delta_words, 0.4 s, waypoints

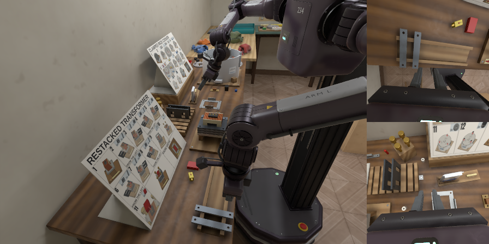R 67 485 1031, -48 87 13, 26 0 96, 22. L 109 535 388, -1 98 18, 23 -17 96, 28. Base. Camera 629, -3 57 82, 100 6 0

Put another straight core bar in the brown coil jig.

R away 1 tipnear 1 L right 3 down 32 near 32 tipnear 10 cw 3 B500500500
